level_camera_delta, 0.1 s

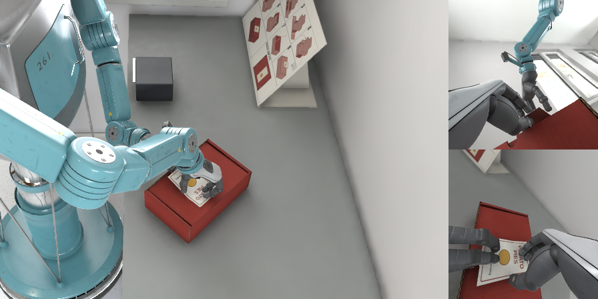R 47 1078 696, -24 97 -4, 96 24 15, 40, tips 15 19 124, 21 73 125, 4 74 125. L 8 1073 749, 72 30 -62, -34 94 6, 9, tips 14 -33 124, 20 -56 125, 4 -58 125. Base. Camera 1956, 9 79 61, 99 -11 0

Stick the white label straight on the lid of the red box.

R498505499499500501505t500501500i500505501m500503501 L488498518503501503534t502522499i500484500m500485501 B500500500
